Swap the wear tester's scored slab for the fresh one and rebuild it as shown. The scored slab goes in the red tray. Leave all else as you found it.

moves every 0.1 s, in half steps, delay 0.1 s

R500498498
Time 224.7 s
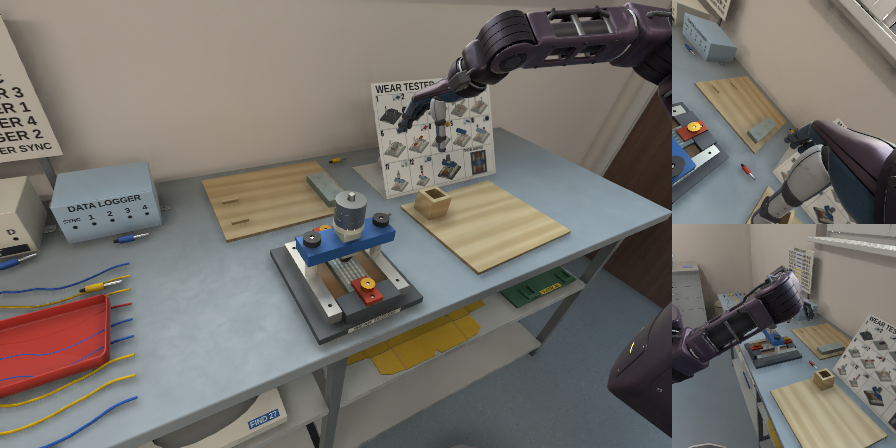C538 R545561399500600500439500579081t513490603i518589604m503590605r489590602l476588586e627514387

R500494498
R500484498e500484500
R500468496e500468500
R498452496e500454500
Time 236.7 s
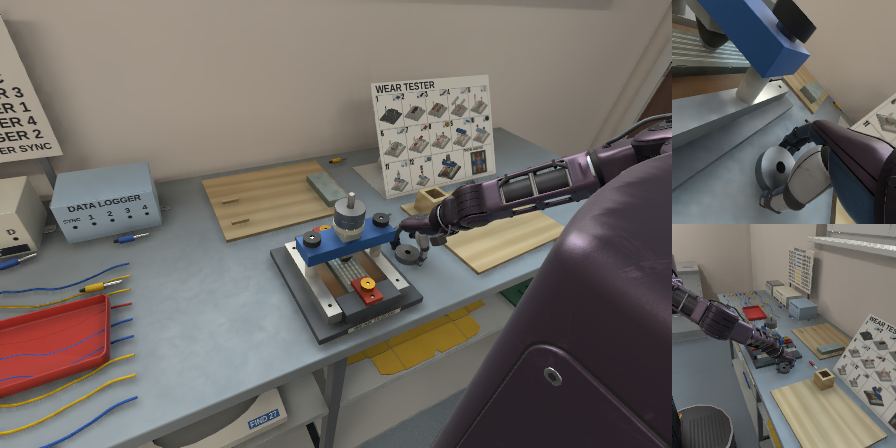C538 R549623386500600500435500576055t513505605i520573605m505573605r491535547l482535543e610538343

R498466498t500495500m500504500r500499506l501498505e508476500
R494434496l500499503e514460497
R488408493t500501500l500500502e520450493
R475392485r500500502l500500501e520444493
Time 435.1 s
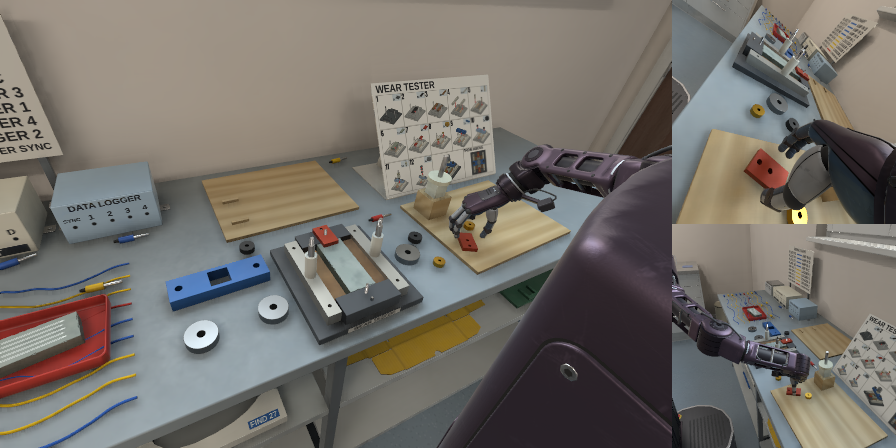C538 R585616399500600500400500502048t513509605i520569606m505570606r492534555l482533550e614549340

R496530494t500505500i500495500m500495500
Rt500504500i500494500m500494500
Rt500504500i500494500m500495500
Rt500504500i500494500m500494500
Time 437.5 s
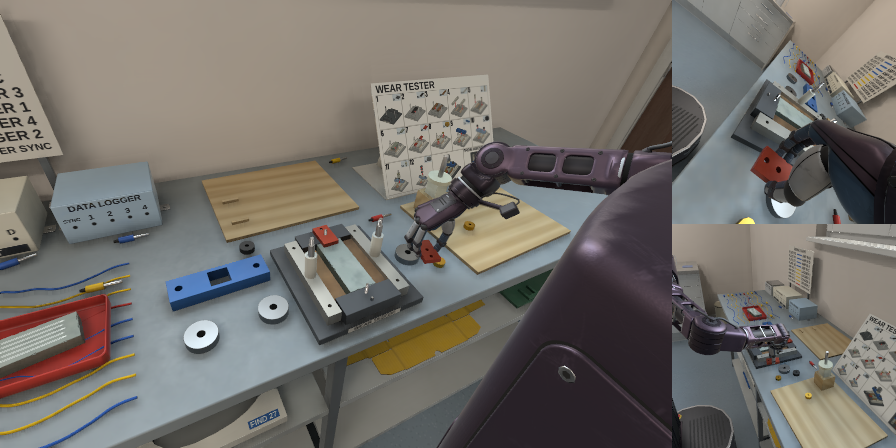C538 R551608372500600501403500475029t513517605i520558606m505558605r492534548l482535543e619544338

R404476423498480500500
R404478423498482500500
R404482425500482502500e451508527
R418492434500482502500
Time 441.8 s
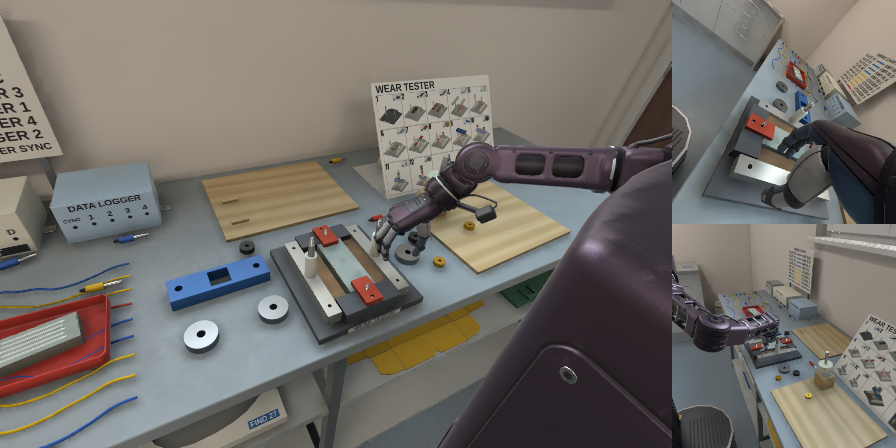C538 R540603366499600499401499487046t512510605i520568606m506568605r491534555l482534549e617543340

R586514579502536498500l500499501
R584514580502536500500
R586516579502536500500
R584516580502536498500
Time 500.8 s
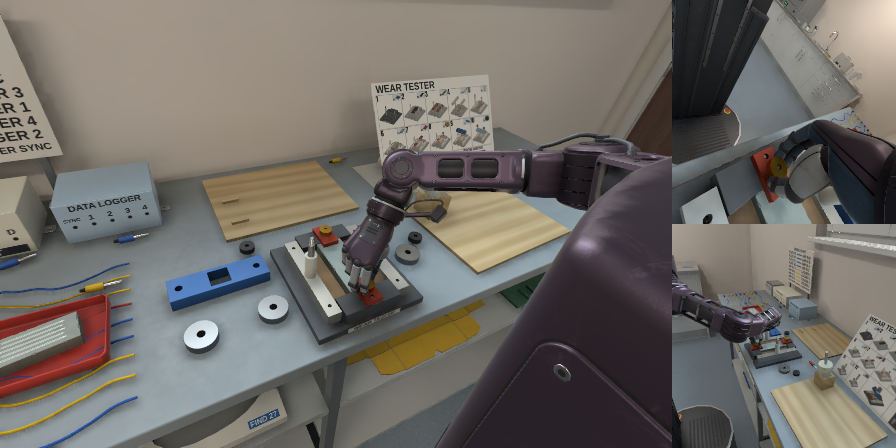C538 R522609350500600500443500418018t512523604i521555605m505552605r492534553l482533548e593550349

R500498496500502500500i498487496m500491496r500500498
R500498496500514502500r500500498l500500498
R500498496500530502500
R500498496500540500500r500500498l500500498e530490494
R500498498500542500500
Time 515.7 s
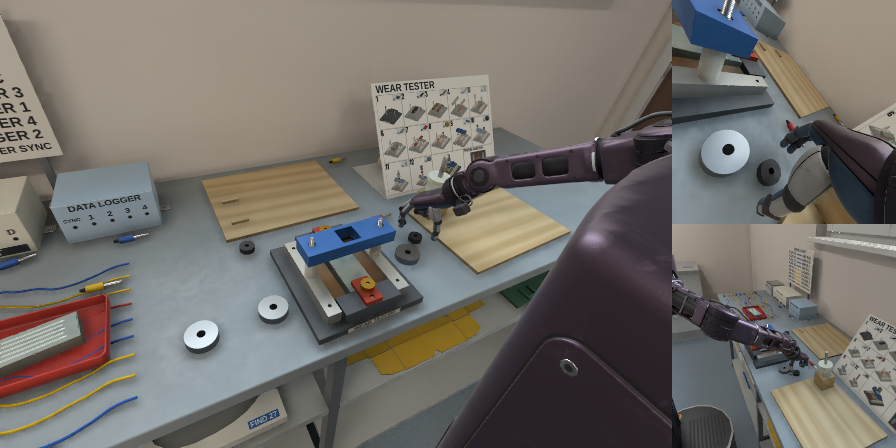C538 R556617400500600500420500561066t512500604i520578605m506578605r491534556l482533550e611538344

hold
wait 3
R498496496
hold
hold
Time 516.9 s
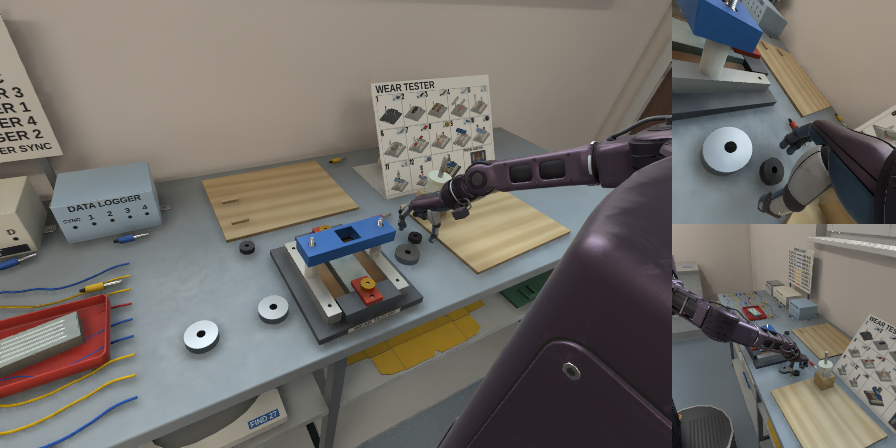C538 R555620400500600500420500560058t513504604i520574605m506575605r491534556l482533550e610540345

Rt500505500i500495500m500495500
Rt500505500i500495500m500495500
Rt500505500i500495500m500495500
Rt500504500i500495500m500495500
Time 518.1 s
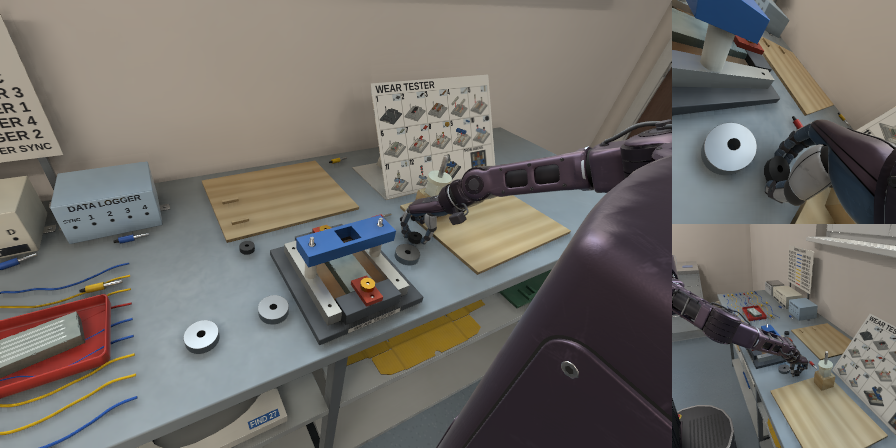C538 R555622401500600500420500560027t512517605i521557606m506557606r491534556l482533550e609541345

Rt501517496i498493497m499494497r500500497l501500498
Rt502523494i498490497m499491497
Rt502521494m500491497l501500498
R500496496i499489497r500500498l501500498
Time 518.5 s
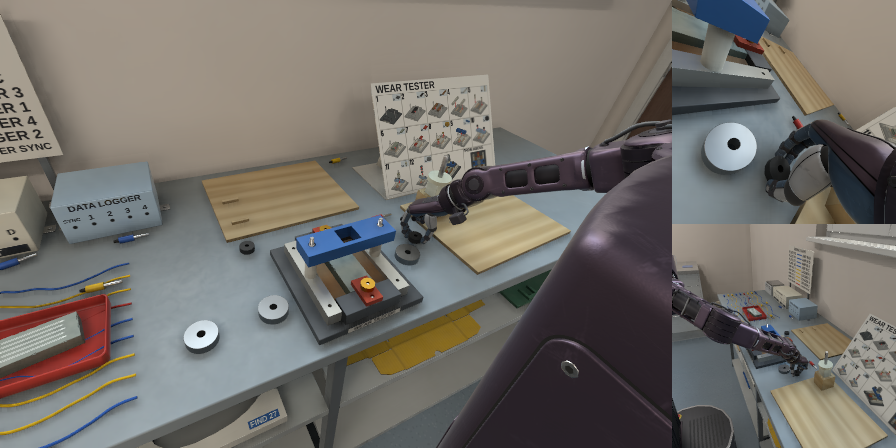C538 R555622401500600500420500560025t513519604i520557605m505557605r491534553l482533549e609541345

R500492498m500490496r500500498
R496474494500498500500r500500498l500500498
R487448489500492500500
R475426475500488500500r500500498l500500498e516456499
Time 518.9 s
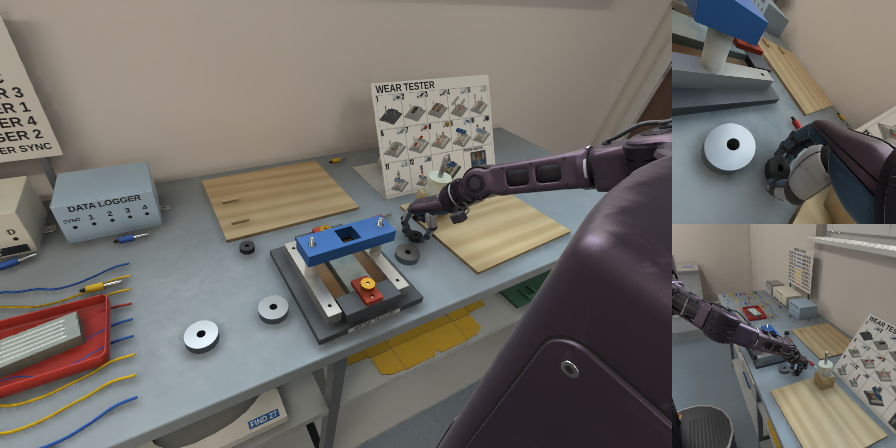C538 R555620400500600500420500560024t513520604i521557605m505557605r492533551l483533546e610541345

R460416462500486500500
R449418451500486500500t501520494r500501498l500501498
R441424445500486500500
R437426441500488500500
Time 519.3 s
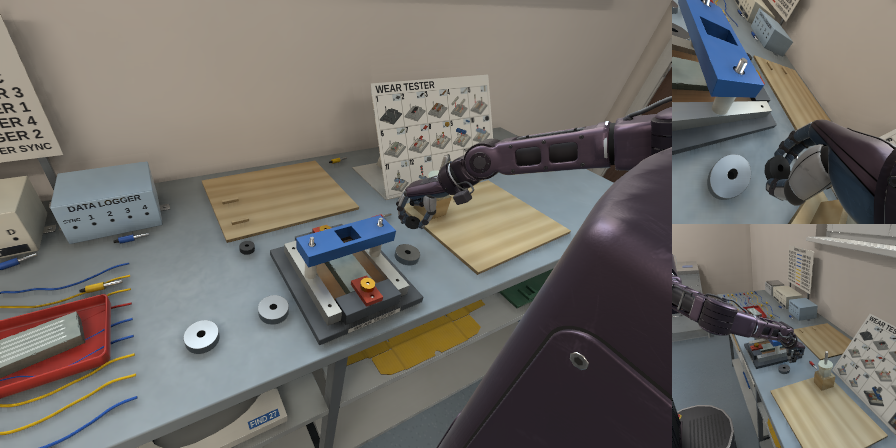C538 R549606395500600500415500553024t513520604i521557605m505557605r492534549l482533544e613532344

R435430441500488500500
R435434439500488500500r500501499l500501499
R435438437500486500500
R443454445498486500500
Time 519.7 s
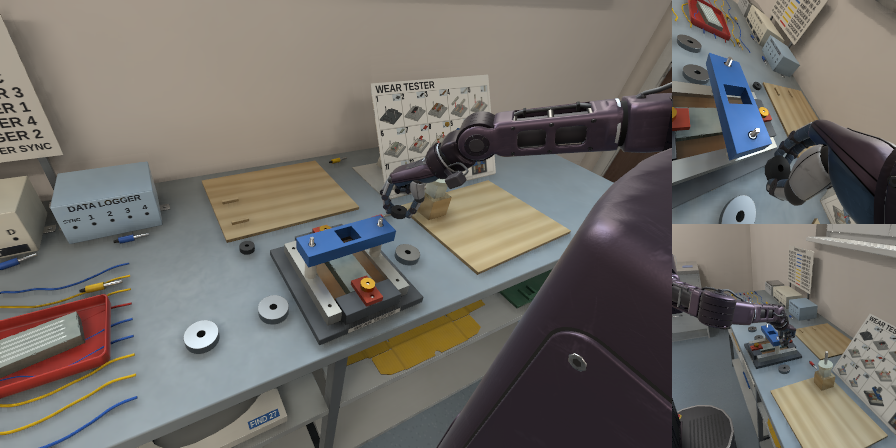C538 R537593384500600501411500546024t512520604i521557605m505557605r492535548l482534543e613527344

R458480460498486500500
R477500477498490500500t502520494i498488496r500501499e486494509
R489504489
hold
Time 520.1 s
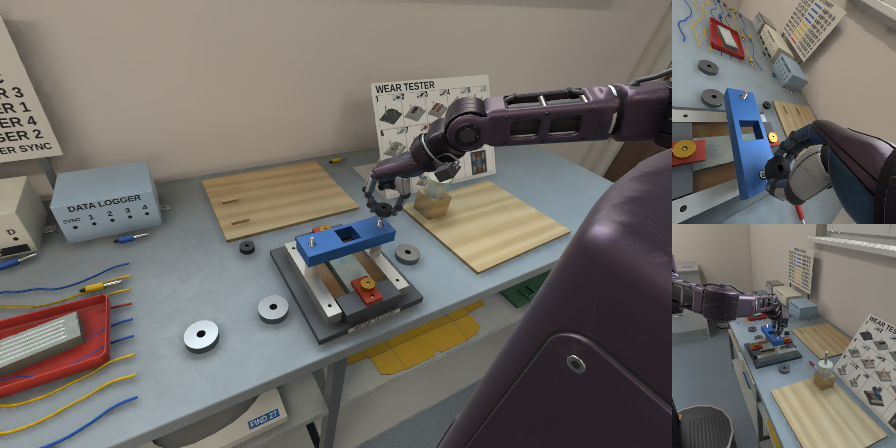C538 R528587376500600500407500538024t512520604i521556605m505557605r492535547l482535543e610525346

hold
hold
R498500498
R498502498
R498506498
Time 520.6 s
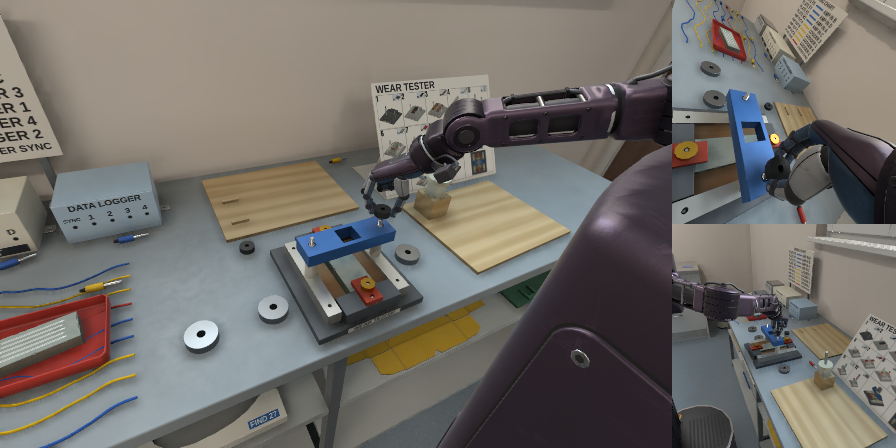C538 R528588376500600500407500537024t512520604i521556605m505557605r492536547l482535543e610524346

R500510498
R500512498
R500512498
R498512498
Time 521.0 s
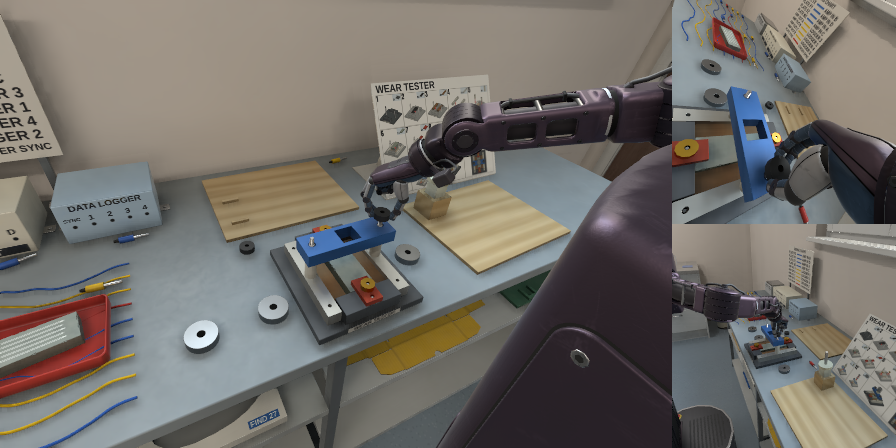C538 R528590376500600500407500537024t512520604i521556605m505557605r492536547l482535543e610525347

R498510498
R498508498
hold
hold
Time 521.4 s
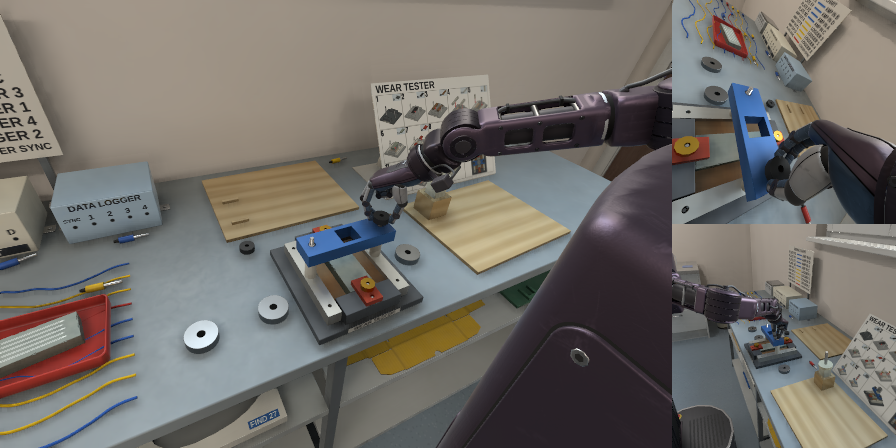C538 R528592376500600500407500537024t512520604i521556605m505556605r492536547l482535543e609526347

R498498496t503519495i498490498m500492498
Rt501509498i499496499m500496499
Rt500499500i500501500m500501500
R498498498t500497500i500502500m500502500
R500496496t500496500i500504500m500504500
R500492498t501491500i500511500m500511500r500499502l500499502
R500482498r500498505l500499504
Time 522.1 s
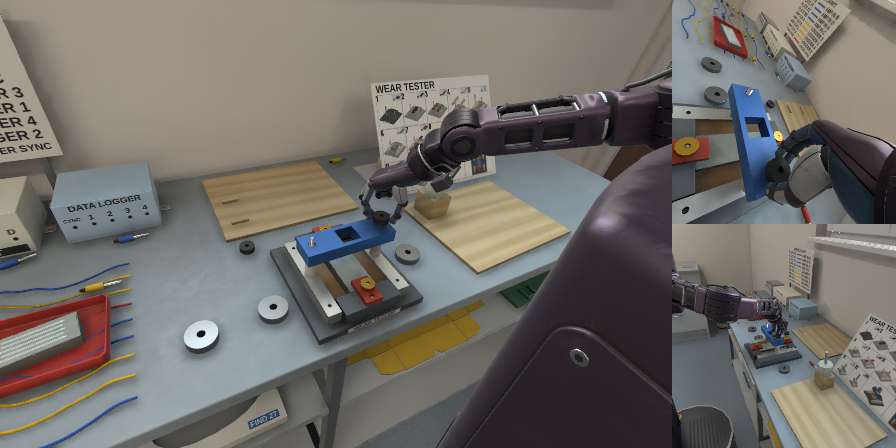C538 R528591376500600500407500537032t512516604i520560605m505560605r492536547l482535543e609526347

R494472498t501495500r500500504
R466464502502506500500t500499500m500502500r500500502
R434468506502512500500r500500502l501499503
R404496509500514500500t500501500e418496534
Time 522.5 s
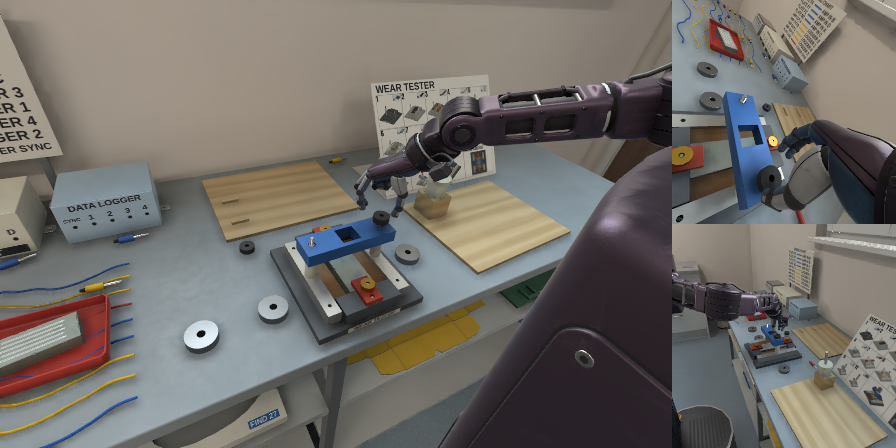C538 R525586376500600500408500539047t512509604i520568605m505569605r492535551l482534547e608524347

R392528510500512500500e396508538
R386550510500510500500r500500502l500500501
R384558510502510500500l500500501
R384560510502512500500
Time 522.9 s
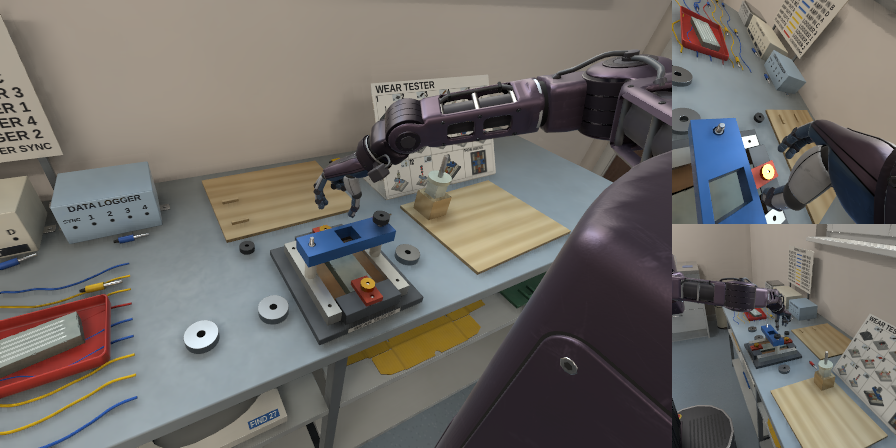C538 R505591379500600500412501547046t512510604i520569605m505569605r492534554l482533549e590525354

R386558510502512500500r500499501
R388558510500512500500
R388560510502510502500
R388564510502510502500
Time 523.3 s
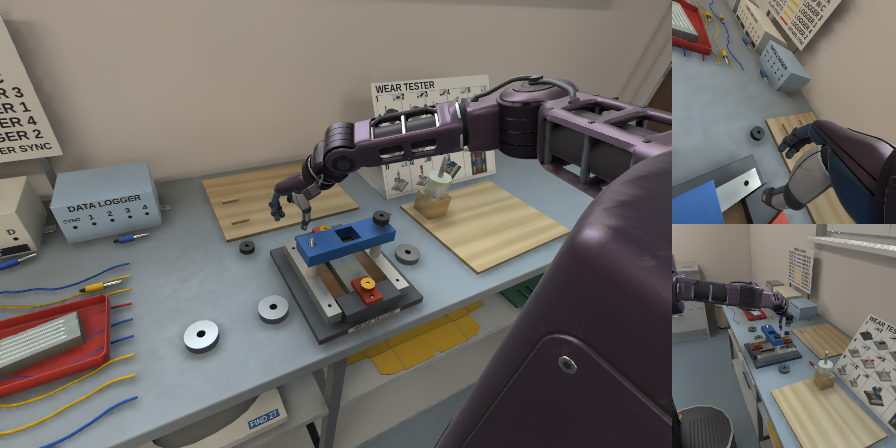C538 R483602381501600499415501553046t512510604i520569605m505569605r492534555l482533550e567534355

R394564510502508502500
R414560507502510500500
R442552503502510500500
R470532502
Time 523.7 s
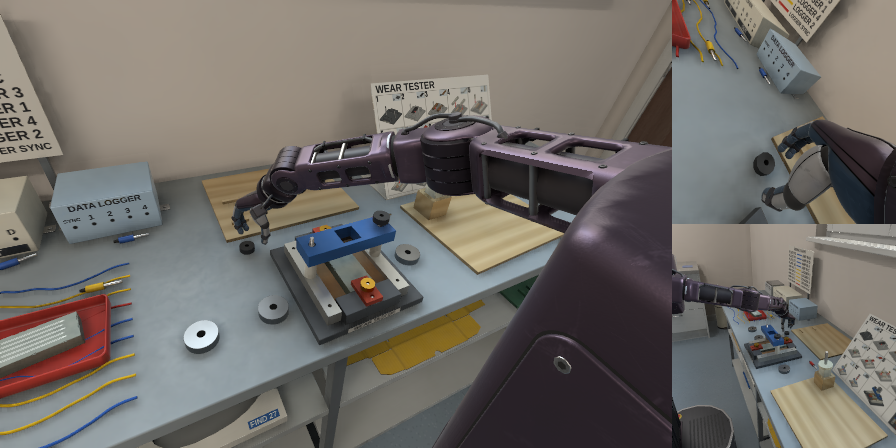C538 R464614383501600499419501558046t512510604i520569605m505569605r492534555l482533550e543545347

hold
hold
hold
hold
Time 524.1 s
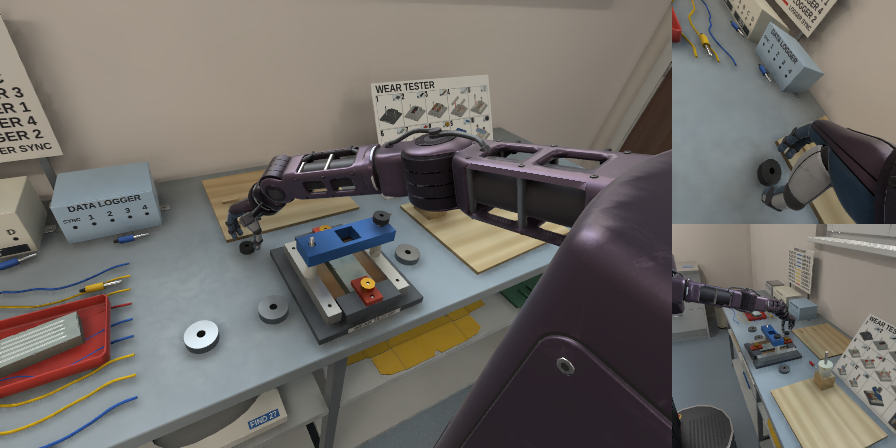C538 R462617383501600500420501560046t512510604i520569605m505569605r492534555l482533550e537549343

hold
hold
R500500500
hold
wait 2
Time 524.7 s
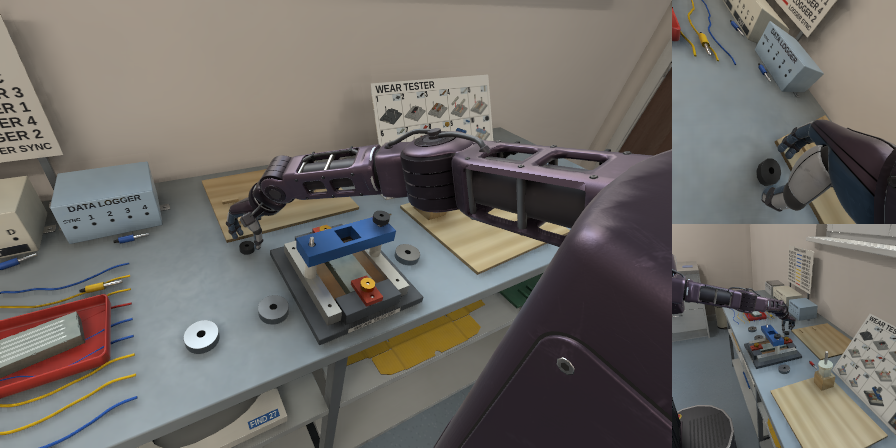C538 R462617384501600500420501560046t512510604i520569605m505569605r492534555l482533550e537549343

R500518498t500505500i499495500m500495500
R498534498
R498530496t500505500i500495500m500495500
Rt500504500i500495500m500495500
Rt500504500i500495500m500495500
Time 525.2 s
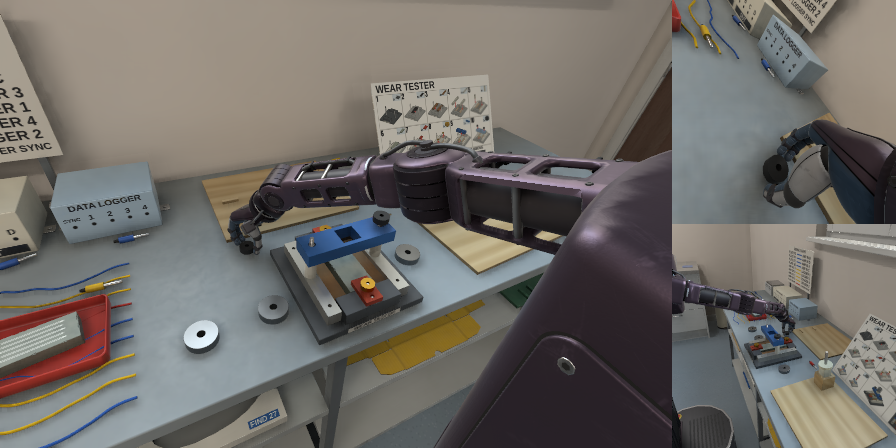C538 R462622384501600500420501560037t512514604i520564605m505564605r492534555l482533550e535552340

R500500496t500504500i500495500m500495500
Rt500504500i500495500m500495500
Rt500504500i500497500m500495500
Rt500499500i500500499m500495500
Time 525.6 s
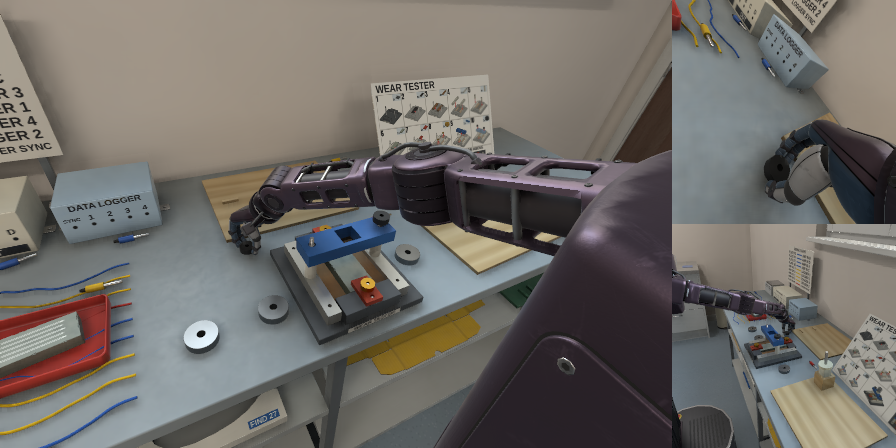C538 R462622384501600500420500560028t512518605i520559606m505558605r492534555l482533550e534552340

Rt501505499i500497499m500498499
Rt501514497i499493499m500495498r500501498l500501499
Rt502520495i499491498m500493497r500500497l501500498
Ri499491498m500493497l501500498
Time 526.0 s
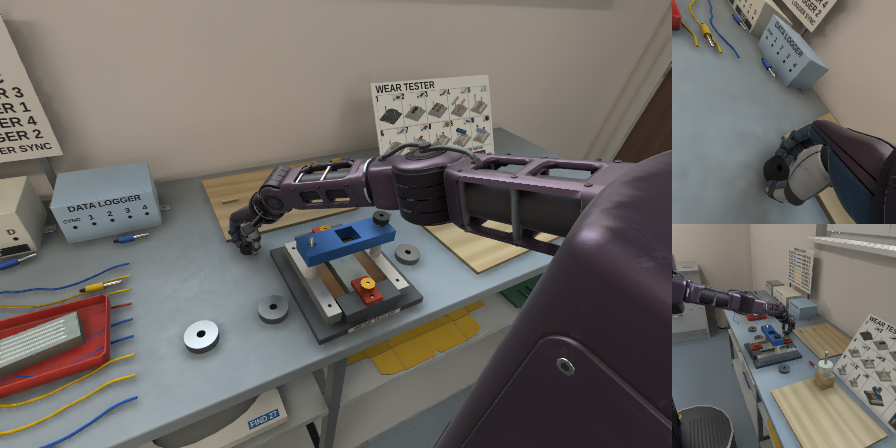C538 R462622384501600500420501560026t513518604i520557605m505556605r492534555l482533549e534552340

R500496498t502519494i499489497m500491496r500500498l501500498
R500492498r500500498l500500498
R502472498502498500500t502520495i498489497r500500498l500500498e519474517
R508442494502492500500r500500498l500500498e538452536
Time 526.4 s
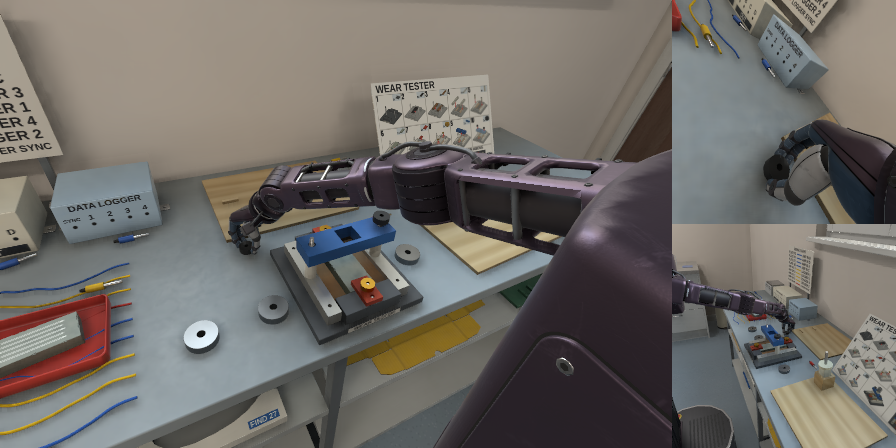C538 R462622384501600500420501560024t513520604i521557605m505556605r492534552l483533547e535552340

R523416485500488502500t502521494r500500498e563432555
R542406470498486500500i498488497r499500498l500501498
R562410457498486500500r499501498
R575420446500486500500
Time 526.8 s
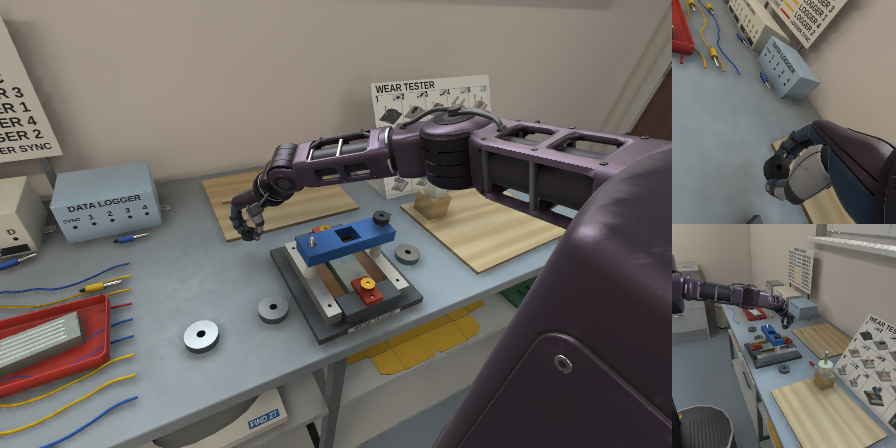C538 R466609381500600501416500555024t513520604i520557605m505556605r492534549l482533545e545541349

R583430439500486500500
R585436437498486500500
R587440437498486498500
R587446437498488498500e594456505
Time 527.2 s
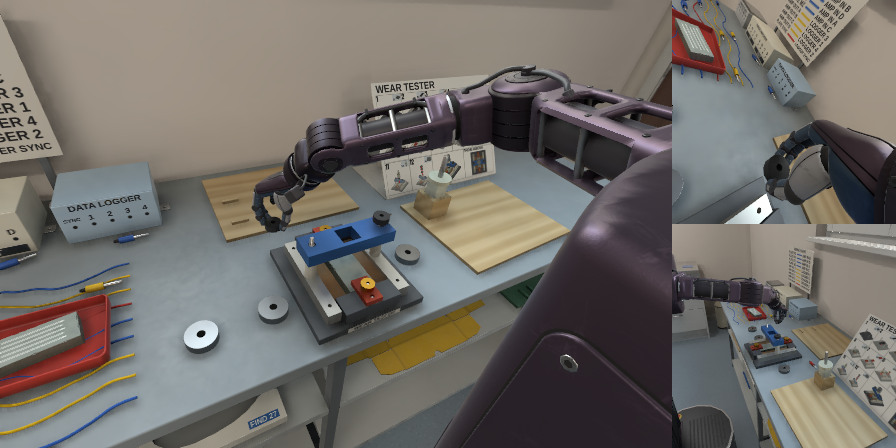C538 R480595371499600501412499547024t513520604i520557606m505556605r491534548l482534544e566531355

R575460444498488498500
R558484455498488498500
R533502472498490498500
R513506487
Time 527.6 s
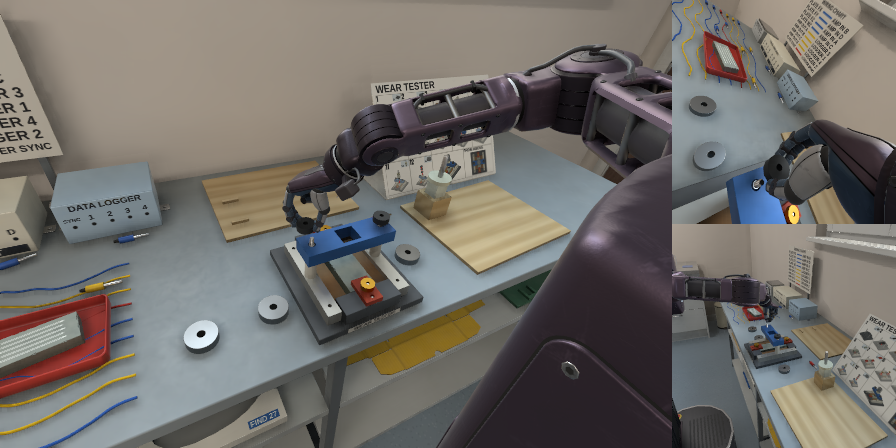C538 R495587361499600501408499540024t513520604i520557606m505556605r491534548l482534544e581525355

hold
R500500498500498500500
hold
hold
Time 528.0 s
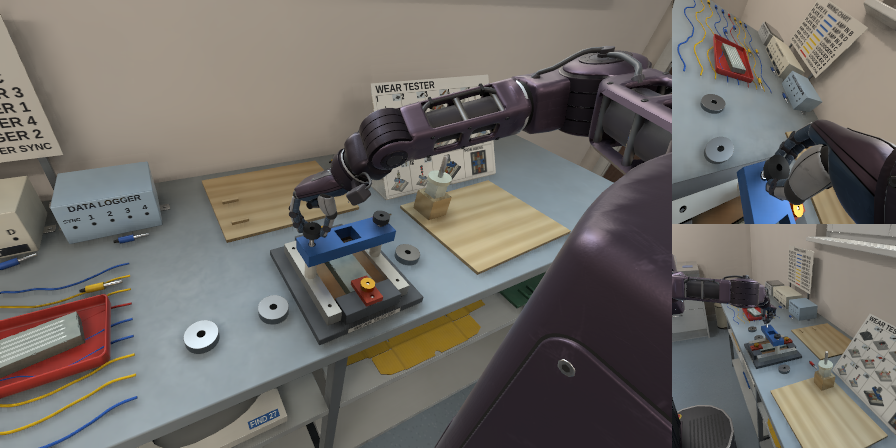C538 R497588359500600500407500537024t513520604i520557606m505556605r491534548l482534544e583525355

hold
R498500498
R498502498
R498506498
R498510498
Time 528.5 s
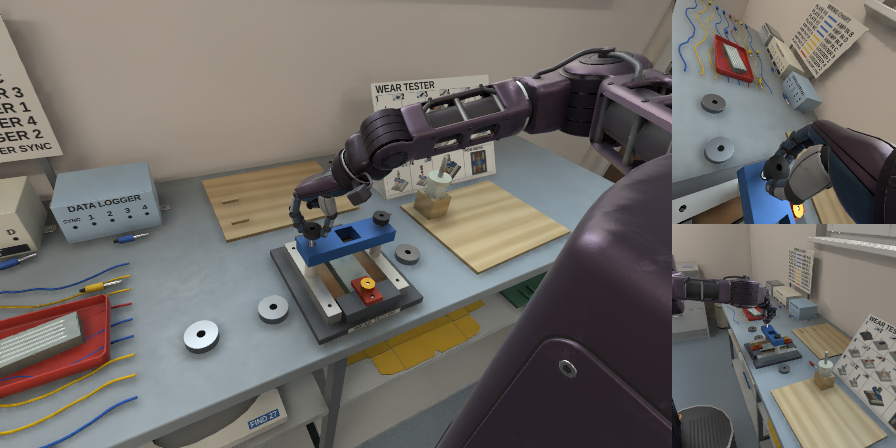C538 R497588359500600500407500537024t513520604i520557606m505556605r491534548l482534544e583525355

R498510498
R500510498
R500510498
R500512498
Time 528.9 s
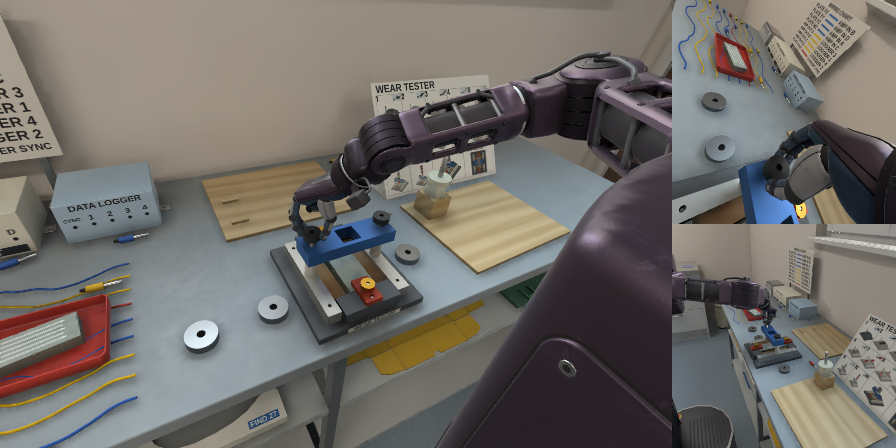C538 R497590360500600500407500537024t513520604i520557606m505556605r491534548l482534544e583527355

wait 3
Rt500511498i500494499m500496499
R500498498t500499500i500499500m500499500
Rt500498500i500502500m500502500
Rt500496500i499504500m500504500
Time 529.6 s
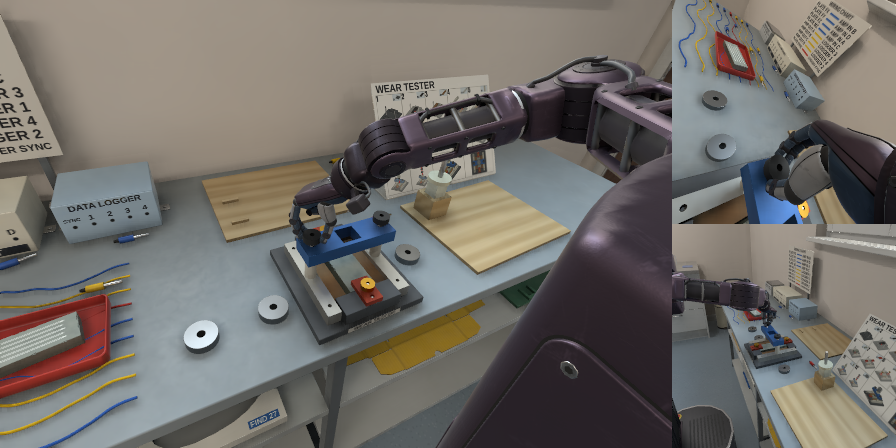C538 R497591360500600500407500537026t512519605i520558606m505556605r491534548l482534544e583528355

R500498496t500491500i499510500m500511500r500500502l500500501
R498492496t500493500r500500503l500499503
R498482498t500496500i500505500m500506500l500499502
R496472496t500500499r500499505l500499504
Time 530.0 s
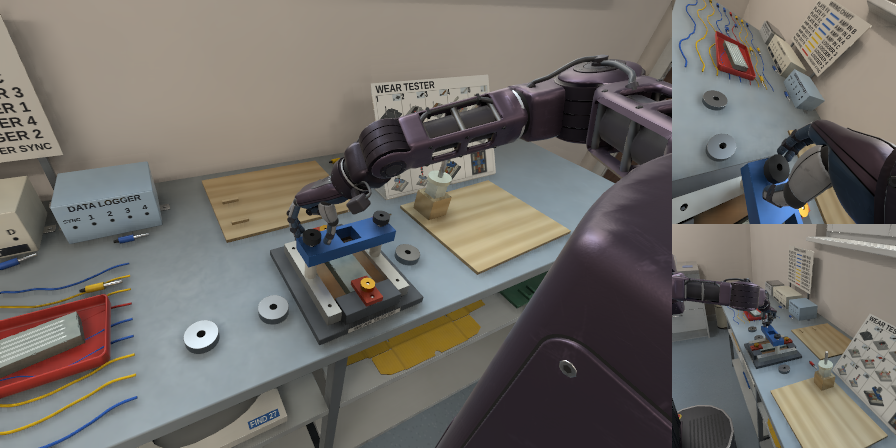C538 R497591359500600500407500537042t512511605i519566606m505566606r492534550l482534545e583527355

R486466493t500501500
R471466488r500500504l501500503
R465476486
R469488486
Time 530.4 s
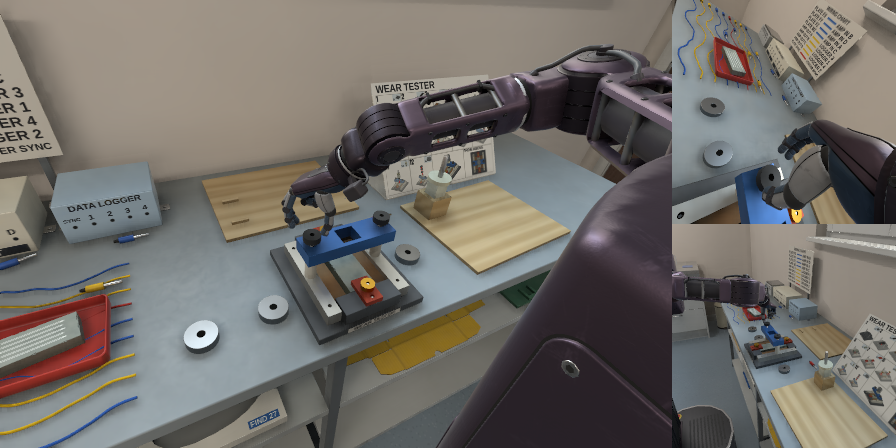C538 R495586359500600500407500537044t512511604i519567606m505567605r492533554l482533549e581524355

R481496491
hold
hold
hold
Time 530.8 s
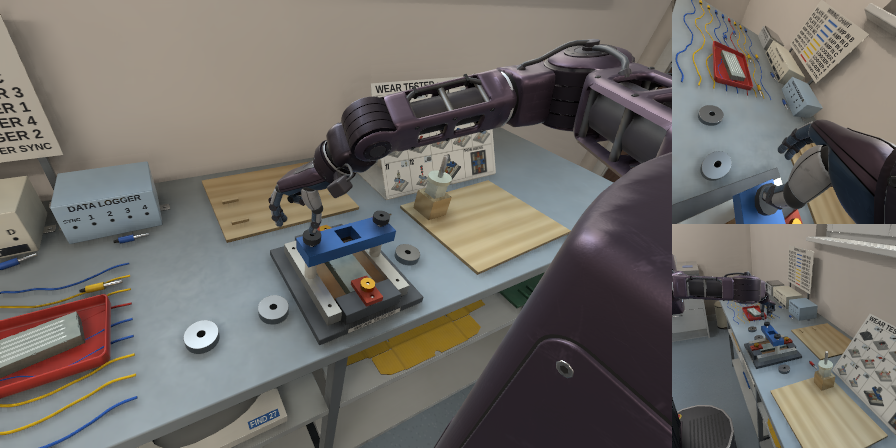C538 R491584357500600500407500537043t512511605i519567606m505567605r492534555l482533550e577524356

Rt504502500i501503499m500501500
Rt525515498i502517498m500510501r500499504l500500501
Rt542534488i502533491m500529500r499507529l500499511
Rt540550473i502540483m499547491r495543545l493517534
Rt516557463i501532482m498547481r494580526l486553532
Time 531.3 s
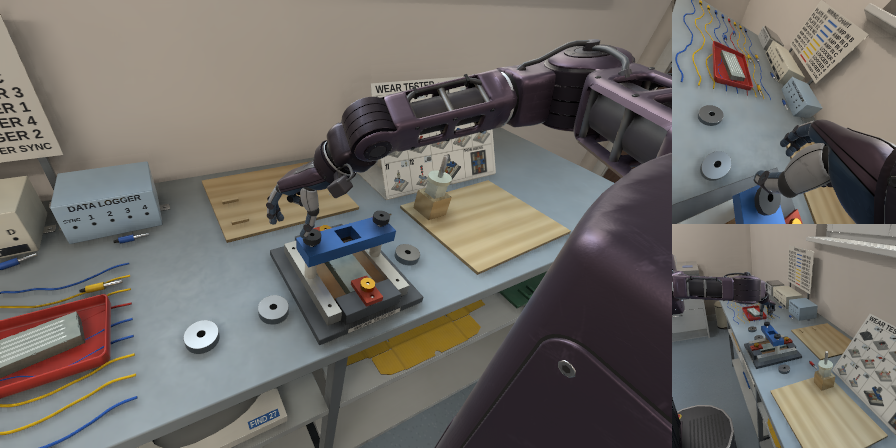C538 R491584357500600500407500537045t538525603i521585603m505580607r491532565l482532553e578524356

Rt489547468i500517488m498531481r495574500l482566511
Rt484526482i500508493l489548491
Rt491508494i499500500m500503496l498515491
Rt499495504i495482514m500481513r501496503l500502497
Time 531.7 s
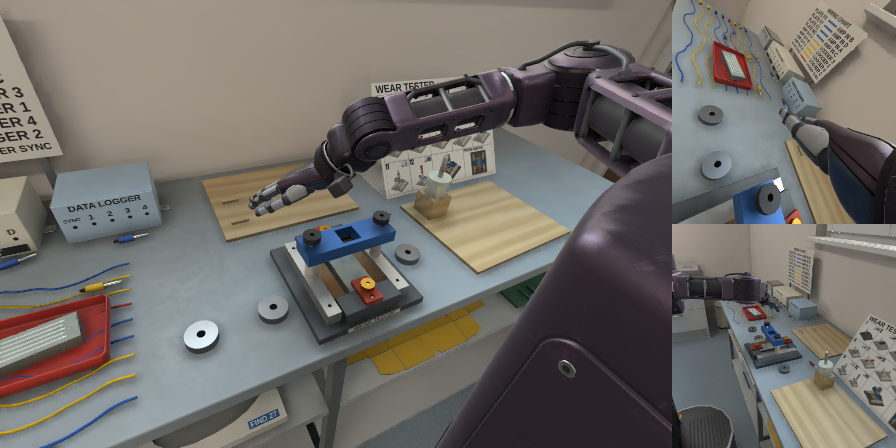C538 R491584357500600500407500537025t550585564i522617586m503628588r485613590l466594580e578524356

Rt497483510i492454523m500442517r502464513l502485508
Rt488471511i494434517m501418490r505428497l509452504
Rt478464503i498444505m502435464r505430466l514441483
Rt476468496i500467497m503469460r503459459l511457466
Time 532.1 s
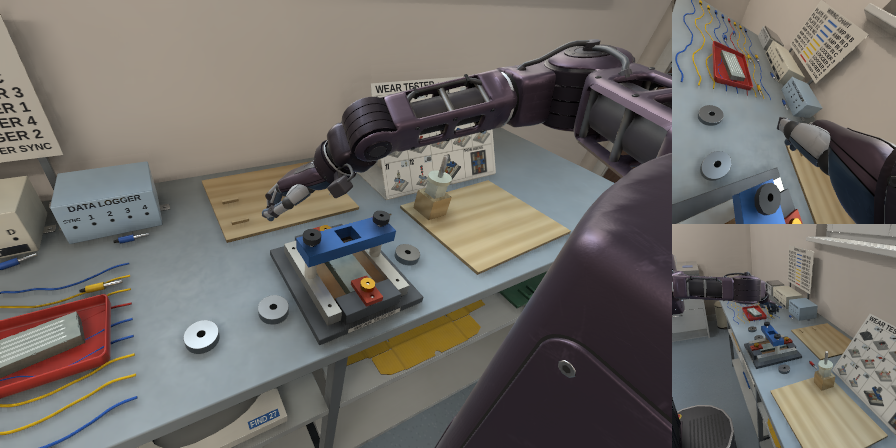C538 R491584357500600500407500537000t543571573i514575608m502568603r488575600l470576587e578524356

Rt483478495m502493479l508485470
Rt491491497m500498493l503498486
Rt494497496i500501500r500500495l501500495
R498508498t494498497r500500496
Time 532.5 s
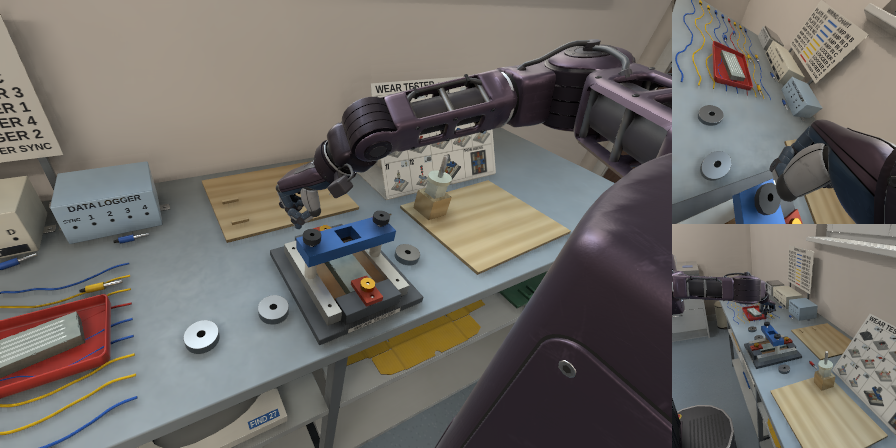C538 R491584357500600500407500537000t524540571i515537603m505537563r491534560l481533552e578524356

R500524498t496499498i500501500
R500536496t498500498i500501500
R500540496i500501500e496516500
R502530502e500510500
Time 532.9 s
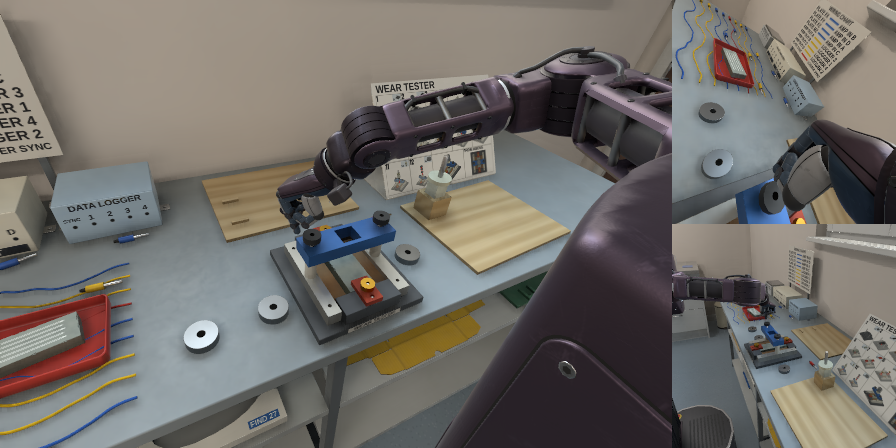C538 R491588357500600500407500537000t519536570i515538604m505537563r491534556l481533551e577527356

R511516511t499501498i500501500
R521504519i500501500
R531498522i500501500
R543500522t500501499
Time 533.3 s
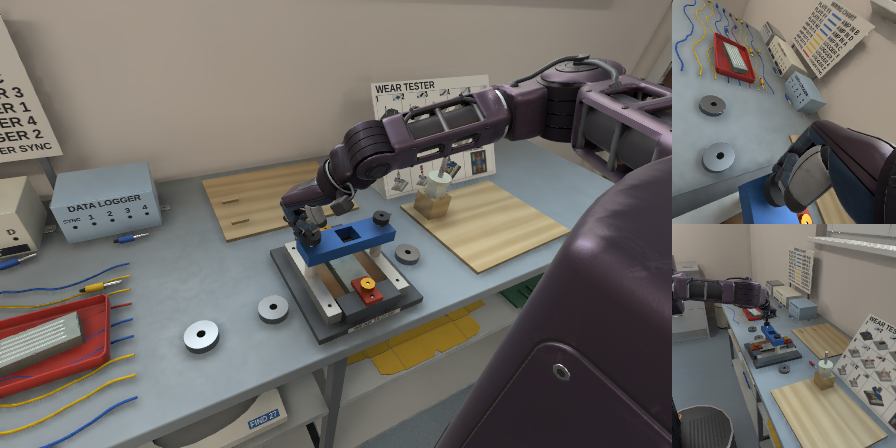C538 R492592359499600500407499537000t518536569i515539604m505537563r491534556l481533551e578528356

R553502517i500498500
R556504505
R547502489i501491498
R525500481i501491497
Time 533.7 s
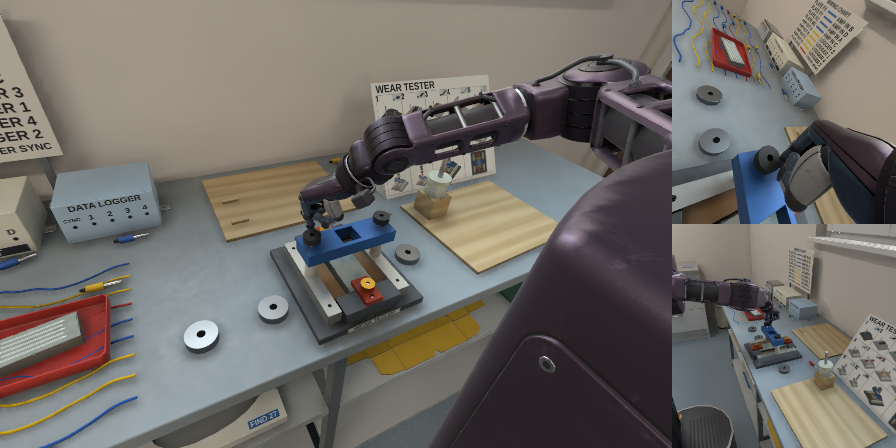C538 R500592363499600500407499537000t517537568i514547606m505537563r491534556l481533551e586527355

R503498478i500497499
R483500477
R469500476
R459500478
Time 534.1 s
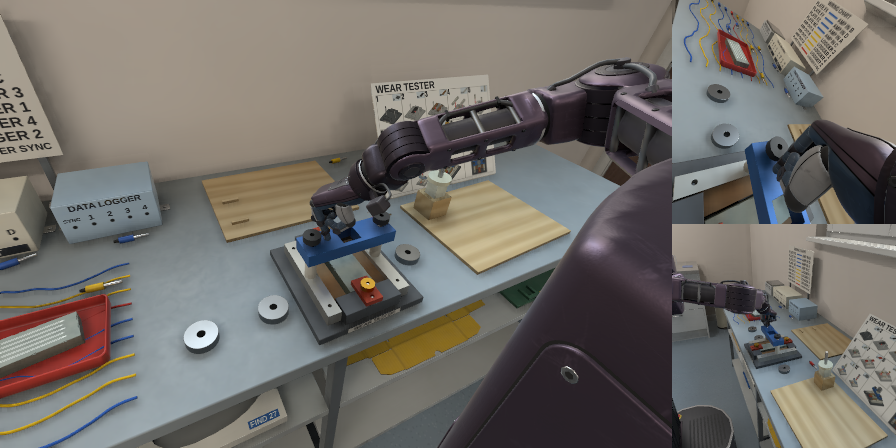C538 R503592360500600500407500537000t517537568i515538604m505537563r491534556l481533551e589528354

R449500481i499503501
R445500491i499507503e450498505
R450500505i498510504
R469500520i498510504
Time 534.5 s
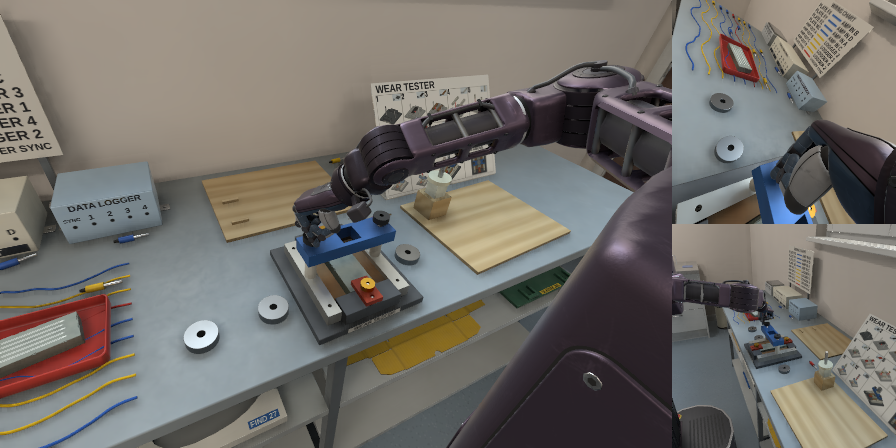C538 R496592355500600500407500537000t517535568i516531601m505537563r491534556l481533551e581529355

R493504522i499507502
R515498521i500503501
R529498518
R541498518i500501500
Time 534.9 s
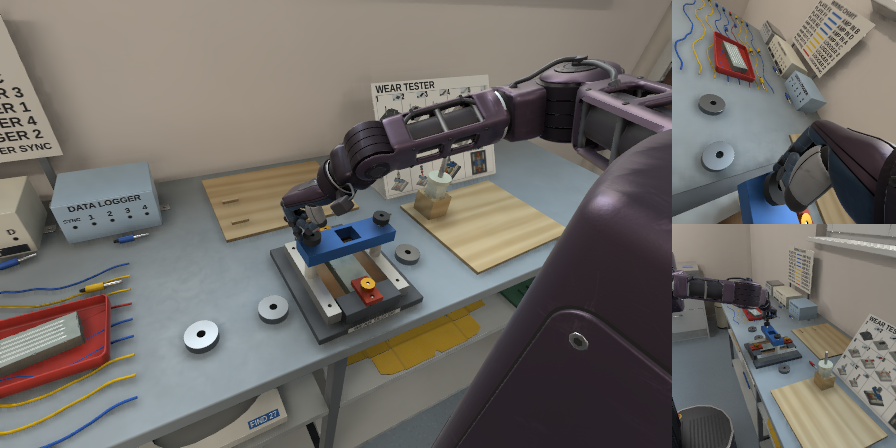C538 R492592360500600500407500537000t517537568i515541605m505537563r491534556l481533551e578528355

R549500513i500496499
R550502503i500494499
R546502492
R527500481i501494498
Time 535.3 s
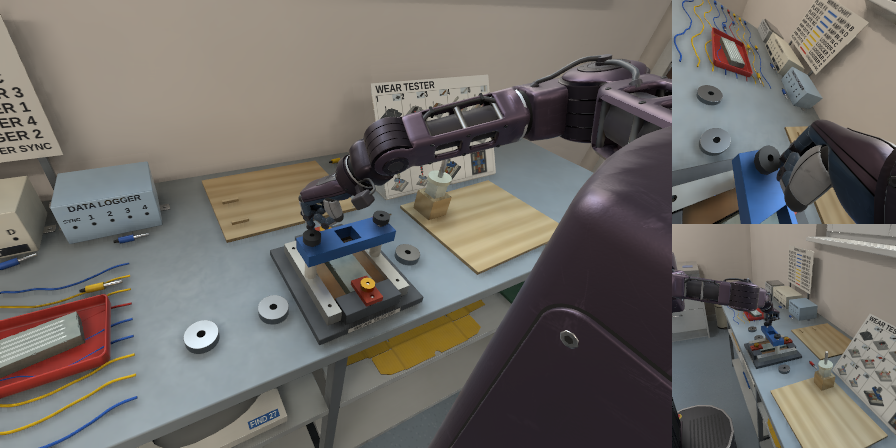C538 R500592363500600500407499537000t518537568i513547606m505537563r491534556l481533551e586527354

R505498478i501496499
R483500477i500501500
R469500476i500501500
R459500476i499502501
